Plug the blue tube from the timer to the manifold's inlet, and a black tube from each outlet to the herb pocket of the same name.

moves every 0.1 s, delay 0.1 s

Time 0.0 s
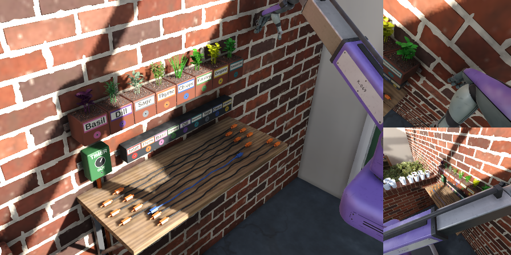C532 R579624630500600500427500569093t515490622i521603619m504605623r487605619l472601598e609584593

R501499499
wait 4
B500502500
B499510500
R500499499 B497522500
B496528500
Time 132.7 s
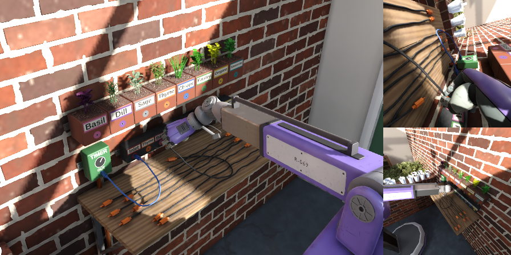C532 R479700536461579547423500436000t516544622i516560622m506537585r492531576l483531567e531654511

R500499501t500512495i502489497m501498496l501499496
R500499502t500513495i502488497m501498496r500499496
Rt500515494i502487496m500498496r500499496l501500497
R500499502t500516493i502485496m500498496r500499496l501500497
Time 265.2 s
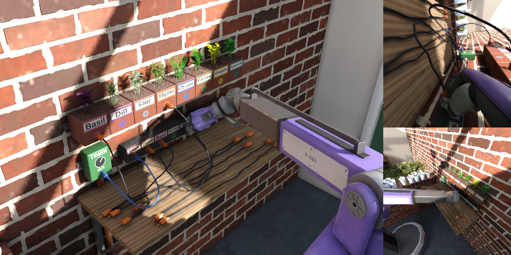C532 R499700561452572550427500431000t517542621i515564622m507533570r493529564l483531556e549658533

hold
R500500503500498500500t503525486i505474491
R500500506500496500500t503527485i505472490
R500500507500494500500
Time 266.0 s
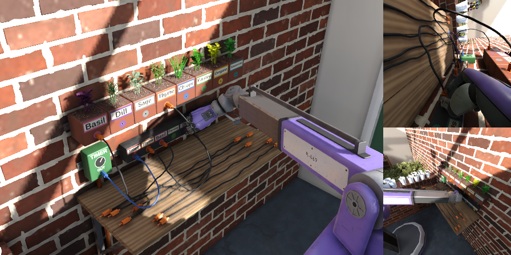C532 R499701562447572546435500424000t517542620i516564623m507533570r493529564l483531556e549658539

hold
hold
R499500502t500523488i504473491
R500499500
Rt500521489i503475492
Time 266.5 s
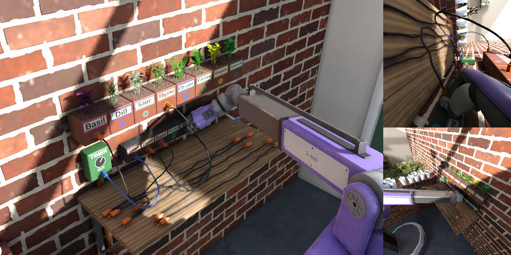C532 R499700562446572544437500422000t518542620i517564623m507533570r493529564l483531556e549658541

Rt500516492i502481495
Rt500506498i501494499r500500499
Rt501500500i501500500r500500499
Rt501500500i501501500r499500500
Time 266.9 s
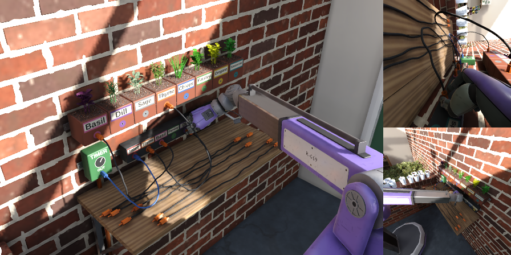C532 R499700562446572544437500423000t517541621i516564623m507533570r493529564l483531556e549658540

Rt500500499i501501500r499500500
R500500500t499499499r500500499
Rt500497499i500502500r500500499
Rt500496500i500503500
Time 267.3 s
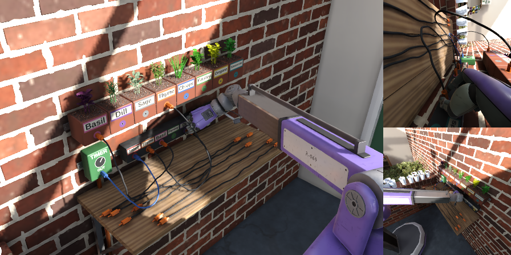C532 R498701563446572544437500423000t518539620i517567623m507533570r492529564l483531556e549658540

Rt500497500
Rt499495501i499501500m500500503r500500503l500500502
R501499498t498494501i499498500m499502509r499501507l500500508
R503498496499503499500i499497500m499503510r499501505l500499509
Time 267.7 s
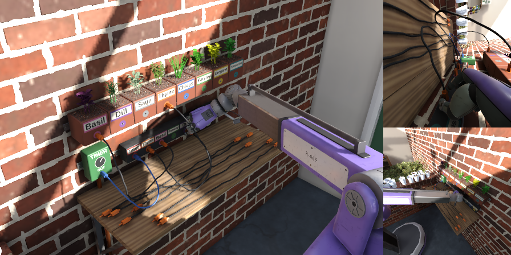C532 R498701563446572544437500423000t518536620i516570623m507533570r492529564l483531556e549658540

R505498493498507497500t498496501i499497500m499502511r499502509l499501507
R506498492497509496500i500498500m500502505r500502507l500500504
R506499491496509496500m500501503r500500504
R506499492496509496500i500499500m500501503r500501503l500501505
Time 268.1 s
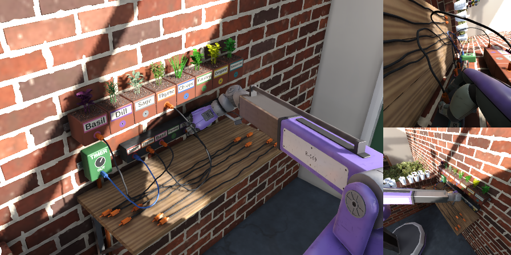C532 R500701560453575546430500428006t515530622i515567623m506535582r492531576l482531565e549656536

R505498492497509497500m500500504
R504498494498506498500m500500503
R502499497m500500502l500501502
hold
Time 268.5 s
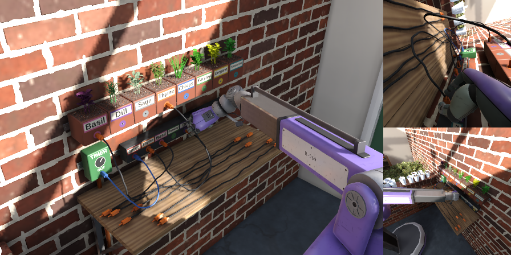C532 R502700558460578547423500436006t515530622i515566623m506536586r492531578l482532569e550655531

Rt500501500i500498500
Rt500505500i501495499l500500501
hold
hold
Rt500504500i500502500
